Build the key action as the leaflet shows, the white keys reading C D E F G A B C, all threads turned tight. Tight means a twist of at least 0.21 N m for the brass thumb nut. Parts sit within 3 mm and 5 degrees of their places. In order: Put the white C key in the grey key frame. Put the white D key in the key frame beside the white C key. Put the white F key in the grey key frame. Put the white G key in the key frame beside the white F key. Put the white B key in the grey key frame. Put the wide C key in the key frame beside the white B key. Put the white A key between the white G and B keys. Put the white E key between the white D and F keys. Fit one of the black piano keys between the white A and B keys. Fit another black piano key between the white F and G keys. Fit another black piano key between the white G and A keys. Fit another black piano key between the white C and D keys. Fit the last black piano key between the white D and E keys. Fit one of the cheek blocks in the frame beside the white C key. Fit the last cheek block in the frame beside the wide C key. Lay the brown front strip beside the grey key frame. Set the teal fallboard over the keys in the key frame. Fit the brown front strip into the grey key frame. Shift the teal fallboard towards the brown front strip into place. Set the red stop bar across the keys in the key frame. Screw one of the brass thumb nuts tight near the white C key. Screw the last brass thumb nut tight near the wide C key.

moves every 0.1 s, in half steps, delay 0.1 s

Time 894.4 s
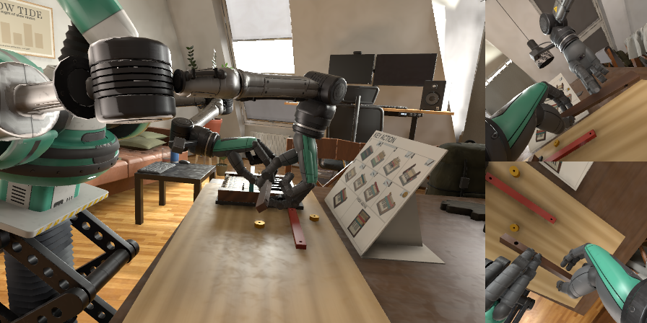C512 R516546403424563512563577493029t515525625i524568626m507569626r490540566l479539560e468498350 L517544424564577491424564511013t515468625i524441626m507440625r490457556l478458551e481502513

Ri500495500m500494500
Rt500504500i500496500m500495500
Ri500496500m500495500
Rt500503500i500495500m500494500
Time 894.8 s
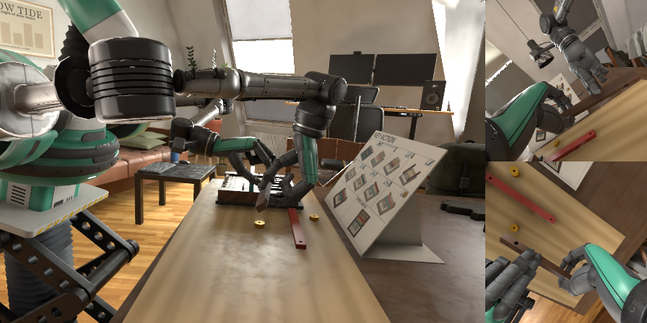C512 R516546403424563512563577493014t515533624i524562625m507561626r490540566l479539560e468498350 L517544424564577491424564511013t515468625i524441626m507440625r490457556l478458551e481502513

Rt500499500i500496500m500499500
Rt500501500i499500500m500498499
Rt501510498i499498499m499496498r500500499l500500499
Rt502518494i498494497m499492496r500500497l500500497
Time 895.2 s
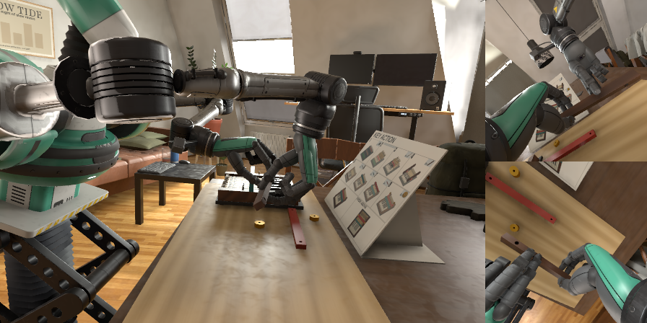C512 R516546403424563512563577493011t515532625i524558626m507558626r490540566l479539560e468498350 L517544424564577491424564511013t515468625i524441626m507440625r490457556l478458551e481502513

Rt502521492i498491496m499490495
Rr500500497l501500497
Ri499491497m499489495r500500497
Rr500500497l501501498
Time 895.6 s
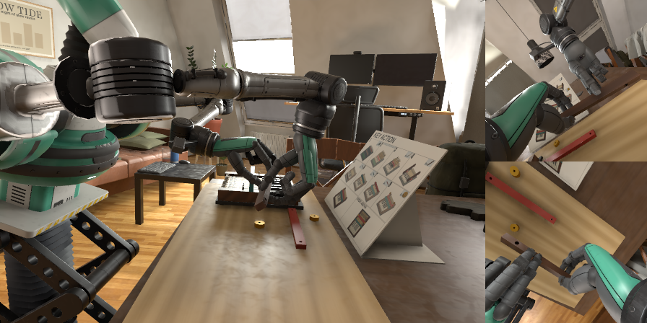C512 R516545403424563512563577493008t515536624i523558625m506558625r490540563l479539557e468498350 L517544424564577491424564511013t515468625i524441626m507440625r490457556l478458551e481502513

Rr500500497l500500498
hold
Rr500501497l500500498
Lt502484495i498508497m499508497
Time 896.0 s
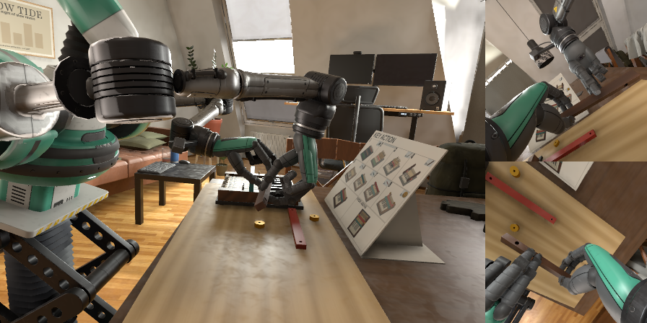C512 R516545403424563512563577493008t515535624i524558625m505558625r490540559l479540554e468498350 L517544424564577491424564511013t515468625i524441626m507440625r490457556l478458551e481502513

Lt501494499i499503499m500503499
Rt501519493r499501498l500501499 Lt500501500i500499500m500499500
Lt500501500m500499500
Lt500501500i500498500m500498500
Rr500502499l500501499 Lt500502500i500498500m500498500
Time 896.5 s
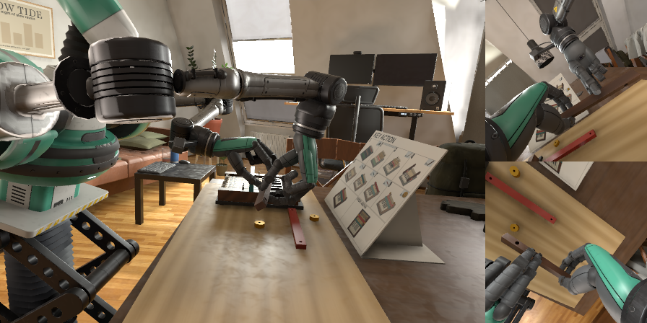C512 R516546403424563512563577493008t515535624i524558625m505558625r490541556l478541552e468498350 L517544424564577491424564511017t515470625i524439626m507439626r490457556l478458551e481502513

Lt500505500i500494500m500495500r500501501l500501501
Lt500507499i500491499m500492499r500503503l500500503
Lt500505499r500502506l500501503
Li500497500l501503504
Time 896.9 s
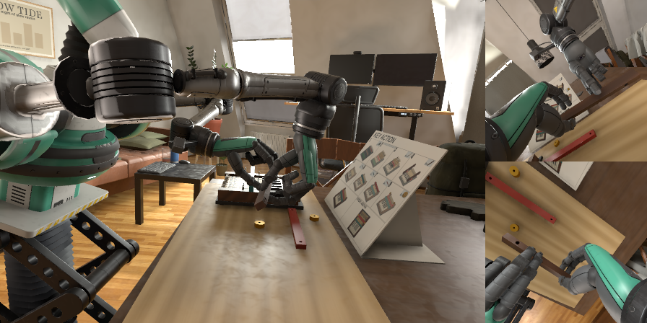C512 R516546403424563512563577493008t515535624i524558625m505558625r490543556l478542551e468498350 L517544424564577491424564511029t515476625i524431625m507432625r490459558l478459553e481502513

Lr500500503l501502504
Lt500499500r500500502l500500502
Lr500500502l501500502
Lr500500502l501500502
Lr500500502
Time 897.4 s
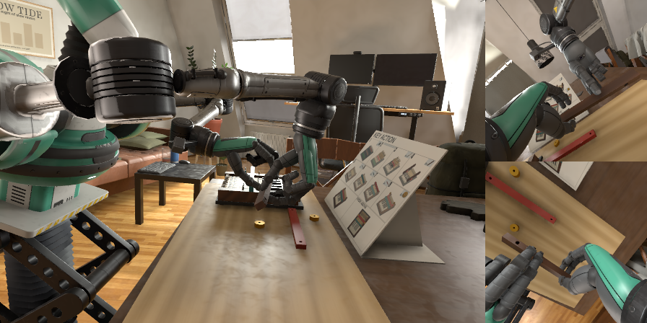C512 R516546403424563512563577493008t515535624i524558625m505558625r490543556l478542551e468498350 L517544424564577491424564511032t515477624i524430625m507430625r490460564l479461558e481502513

Lr500500502l500500502
L497498500l500500501
L493490501501500507500
L489482502503498516500
L484474506504498523500
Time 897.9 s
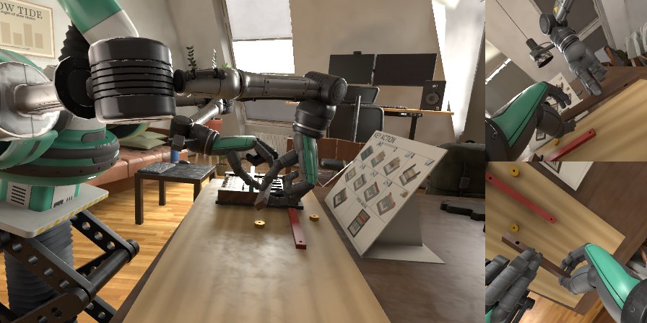C512 R516546403424563512563577493008t515535624i524558625m505558625r490543556l478542551e468498350 L516543424561579492422562511032t515476624i524430625m507430625r490460566l479461560e481502513

L484472512505498527500
L488474529505498530500e479480537
L495482552504498531500e465484557
L504490584503496534500e445490586
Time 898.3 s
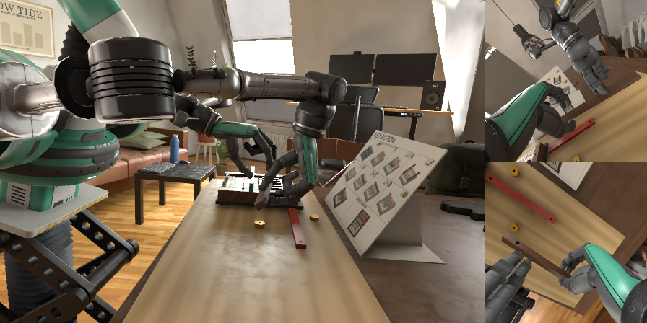C512 R516545403424563512563577493008t515535624i524558625m505558625r490543556l478542551e468498350 L513538428545589495412546511032t515476624i524430625m507430625r490460566l479461560e479498517

L513494609503494537500
L519496625505492539500
L520498626504492541500
R500504500499498490500 L517498613503492537500
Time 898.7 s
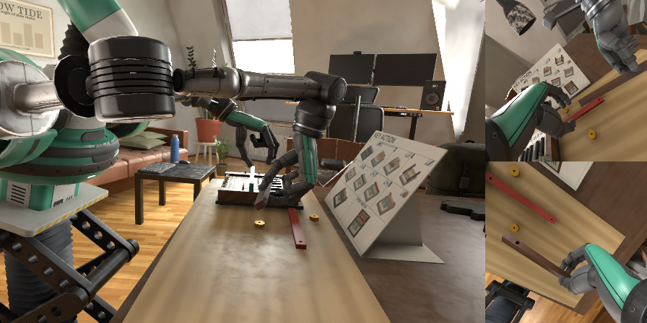C512 R516546403424563512563577493008t515535624i524558625m505558625r490543556l478542551e468498350 L514538450521598498403521508032t515476624i524430625m507430625r490460566l479461560e465498535

R500510500497498476500 L514498592502494530500
R497518500494498457500e472476447 L508498564503496521500
R494524500491496444500e464474438 L506498543502498514500
R493526501490496437500 L503498521501498507500
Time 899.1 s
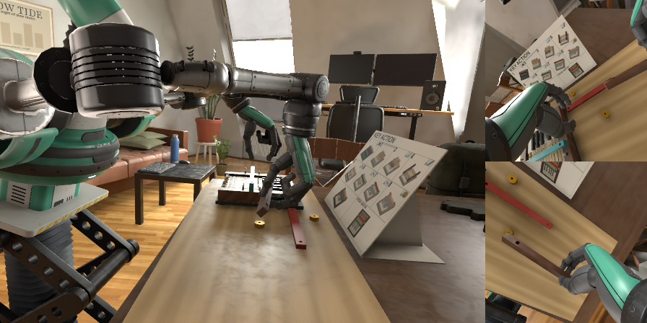C512 R516549403438578509577563492008t515535624i524558625m505558625r490543556l478542551e465496345 L516538467502600500400502505032t515476624i524430625m507430625r490460566l479461560e454501545

R494528502491496438500t500519493i498490497m500490496
R494532502493494440500
R494540502494494444500
R494552502494492447500
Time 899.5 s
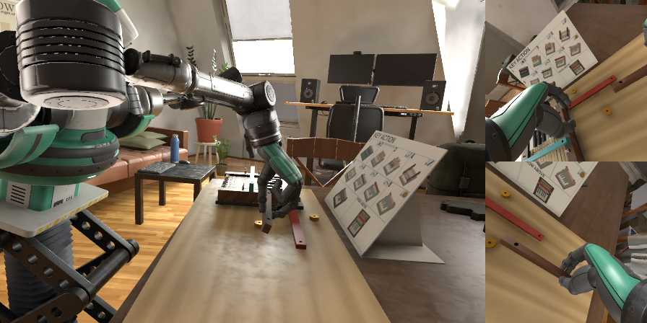C512 R517556403475597502597525492008t514535624i523558625m506558626r490543556l478542551e458493334 L516538469500600500400500504032t515476624i524430625m507430625r490460566l479461560e452502546

R497562503496492453500
R497570503496494469500
R498572501500498484500
R498562501500500494500
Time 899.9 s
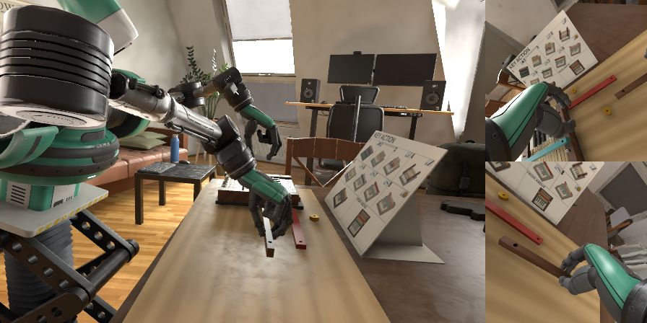C512 R517569404502600499600498496008t514535624i523558625m506558626r490543556l478542551e456497330 L516538469500600500400500504032t515476624i524430625m507430625r490460566l479461560e453502546

R500546500
R500524500
hold
hold
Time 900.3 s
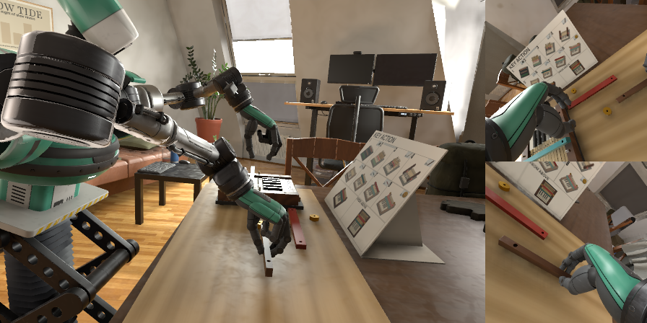C512 R517577404504600499600496496008t514535624i523558625m506558626r490543556l478542551e458502331 L516538469500600500400500504032t515476624i524430625m507430625r490460566l479461560e453502546

hold
R500502500499500498500
R500506500500502497500
R497510500502502496500
R497510500502504496500
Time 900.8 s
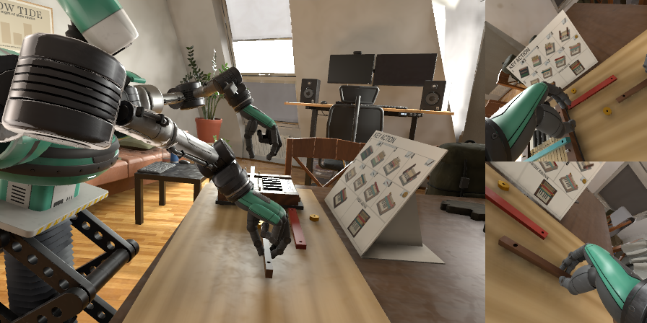C512 R517578404505600499600495495008t514535624i523558625m506558626r490543556l478542551e458502331 L516538469500600500400500504032t515476624i524430625m507430625r490460566l479461560e453502546

R497510500502504496500
R500512500500502497500
R499514498
R500512500
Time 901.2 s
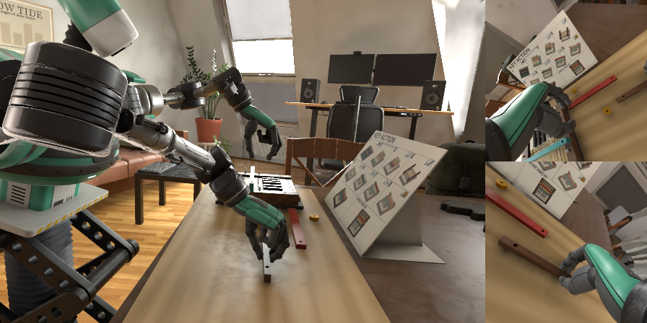C512 R517581404507600500600493494008t514535624i523558625m506558626r490543556l478542551e458504331 L516538469500600500400500504032t515476624i524430625m507430625r490460566l479461560e453502546

R500508500
R500498500
hold
R500500500
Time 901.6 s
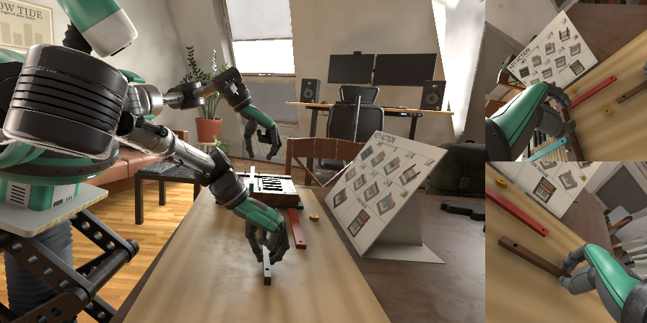C512 R517581404507600499600493494008t514535624i523558625m506558626r490543556l478542551e458505331 L516538469500600500400500504032t515476624i524430625m507430625r490460566l479461560e453502546

hold
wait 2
Rt502515495i499493497m500491496 Lt500498500i500503500m499501501
Rt501506498i500497499m500497498 Lt500496500i500505500m499504500
Rt500499500i500501500m500501500 Lt500496500i500505500m500505500
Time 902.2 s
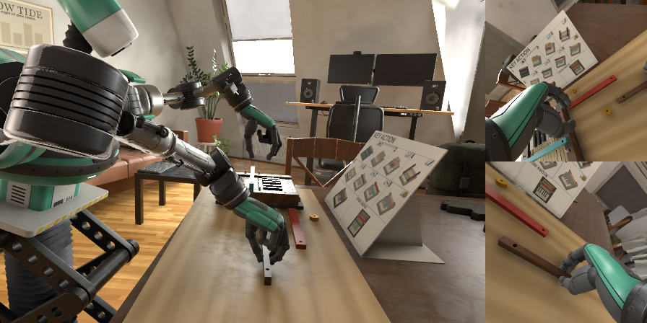C512 R517581404507600499600493494008t514535624i523558625m506558626r490543556l478542551e458505331 L516538469500600500400500504031t515476624i524431625m507430625r490460566l479461560e453502546

Ri500501500 Lt500496500m500505500
Rt500499500i500502500m500502500 Lt500496499i500503499m500502499
Rt500498500i500502500m500502500 Lt500500501i500501500m500501500
Rt500495500i500505500m500506500r500499501l500500501 Lt500498500i500502500m500501500
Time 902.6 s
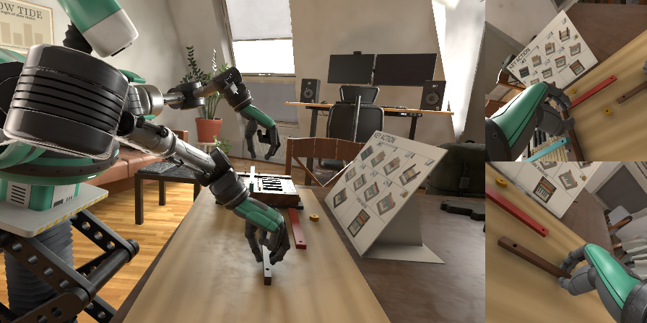C512 R517581404507600499600493494012t514533624i524560625m506560626r490543556l478542551e458505331 L516538469500600500400500504020t515471624i524436625m506435625r490460566l479461560e453502546

R500498500t501495500i500505500r500498504l500498504 Lt501491498i499505499m500505499r500500498l500499498
Rt501497500l500499503 Lt500499500i500499500m500500501r500500501l501500500
Rm500500499r500499506l501498505 Lt500503501m500499501r500500501l500500501
Rl500500503 Lt499505501r500500501
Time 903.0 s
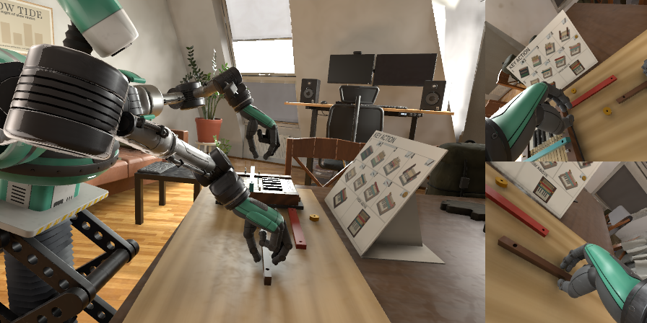C512 R517581404507600500600493494022t514528624i524565625m506566626r490541559l478540554e458504331 L516538469500600500400500504012t516466623i523439625m506438625r490460565l479461559e453502546

Rr500500504l500500503 Lm500499500
Rr500500502l501500502
Rr500500502l501500501
R498498501l501500501
Rr500499501
R500496500l500499501
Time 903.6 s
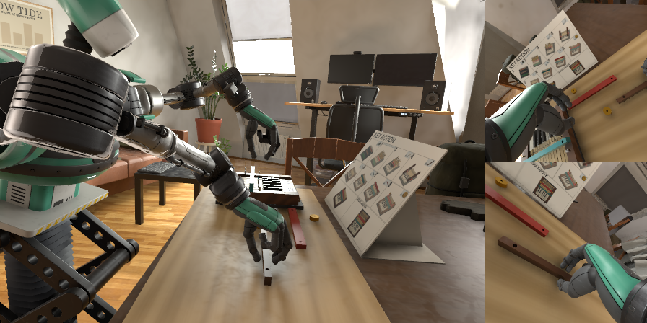C512 R517581404507600499600493494022t514528624i524565625m506565625r490541565l479540558e458504331 L516538469500600500400500504020t515471624i524436625m506436625r490460566l478461560e453502546

R500480500
R499458498
R495432491
R490416479
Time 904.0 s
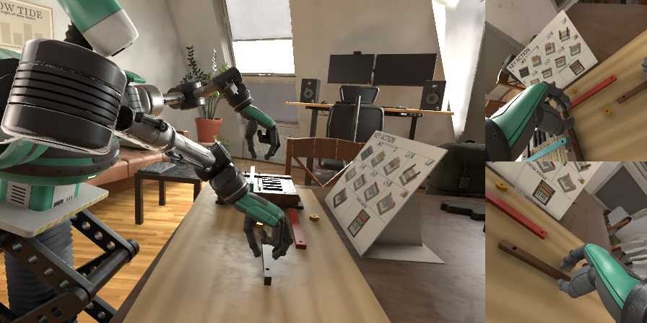C512 R517577404508600500600492494022t514528624i524565625m506565625r490540566l478539559e458503330 L516538469500600500400500504020t515471624i524436625m506436625r490460566l478461560e453502546

R479414457500502500500
R468424433500502503500
R457428405500502503500
R449424387501502504500 L500500497
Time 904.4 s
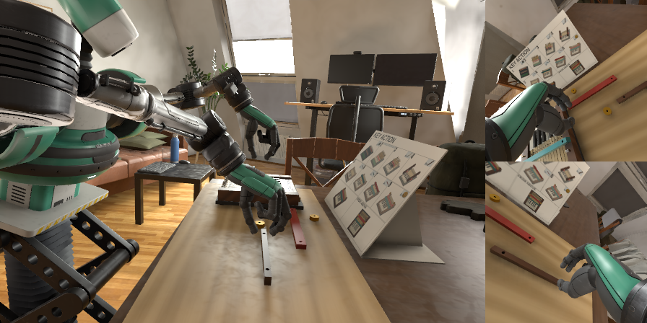C512 R513561396507600499599493493022t515528624i524565625m506565625r490540566l478539559e449496322 L516538469500600500400500504020t515471624i524436625m506436625r490460566l478461560e453502546

R444422381501504504500 L500504484
R443422380500504506500 L498510467
R443422380 L500522439500498497500
R446422380498504504500 L503532415
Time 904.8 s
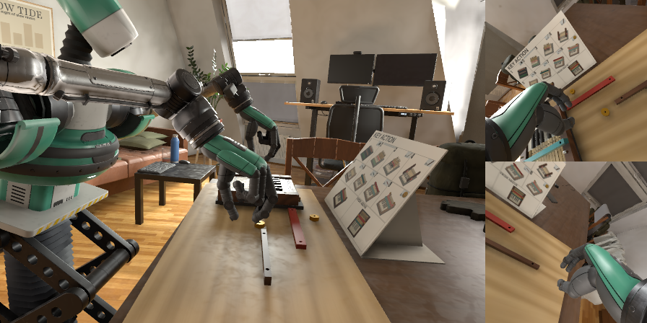C512 R502546374505600500599495491022t515528624i524565625m506565625r490540566l478539559e424497307 L516539466500600500400500504020t515471624i524436625m506436625r490460566l478461560e455501544

R444422379500504506500 L503540394500498497500e580492427
R444422379500504506500 L503540388500498497500e581494413
R443422380500502506500 L502542387499498496500e574496406
R444424384500502506500 L502542387499498496500
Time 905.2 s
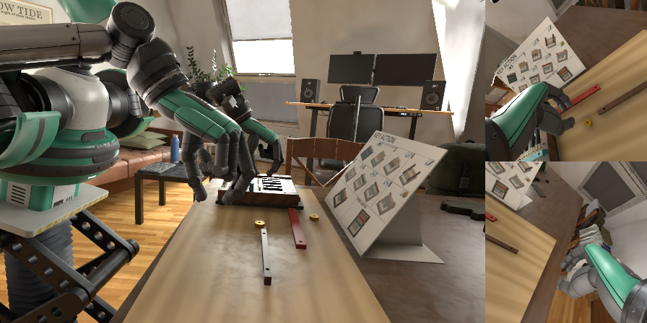C512 R492530350503600500599497489022t515528624i524565625m506565625r490540566l478539559e401505301 L517546447501600500400501503020t515471624i524436625m506436625r490460566l478461560e470500531

R449430396 L503542388499498496500
R458442409500504503500 L503542391
R469456431500504503500 L502550408500498497500e536516407
R479472455e497510500 L501558428e525520425
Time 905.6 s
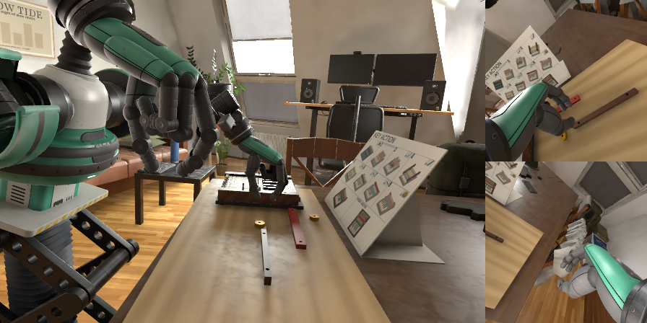C512 R482517329502600500599498488022t515528624i524565625m506565625r490540566l478539559e389510302 L518555424503600500400503501020t515471624i524436625m506436625r490460566l478461560e482502510

R489484478 L501568456499500496500e514528453
R496494493 L502570477e507534475
R500498500498500501500 L500558494499500498500e504526489
L499542498
